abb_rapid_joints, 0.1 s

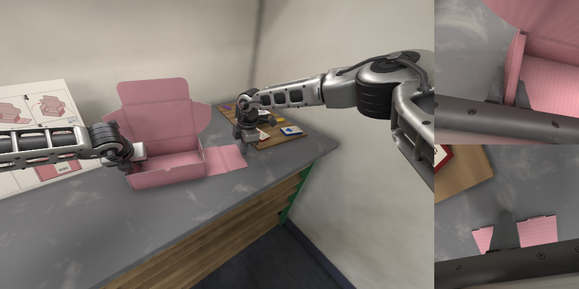R joints 102 27 -126 69 -69 66 -57, 552 -209 812, 2 -2 -100, -100 -4 -2, 0. L joints 93 39 -111 98 -121 60 -105, 557 175 823, 51 3 -86, 5 -100 0, 10. Torso joints 333. Base. Head -11 39. Camera 122 -18 1217, 76 -15 -63, -20 -98 0
T_ROB_R: MoveAbsJ [101.6,26.6,-125.9,69.5,-69.4,65.7,-56.7], vmax, fine, tool0;
T_ROB_R: g_MoveTo 0.0;
T_ROB_L: MoveAbsJ [93.4,38.6,-110.6,97.8,-120.7,59.7,-105.5], vmax, fine, tool0;
T_ROB_L: g_MoveTo 9.8;
Set_torso [332.7];
Set_base [0.0,0.0,0.0];
Set_head [-11.5,38.9];

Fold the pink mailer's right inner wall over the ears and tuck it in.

T_ROB_R: MoveAbsJ [99.9,29.7,-121.8,68.9,-65.1,64.4,-61.8], vmax, fine, tool0;
T_ROB_L: MoveAbsJ [91.9,38.2,-111.4,97.4,-123.2,58.4,-103.8], vmax, fine, tool0;
T_ROB_L: g_MoveTo 9.0;
Set_torso [331.6];
Set_base [0.0,0.1,0.0];
Set_head [-11.4,39.0];
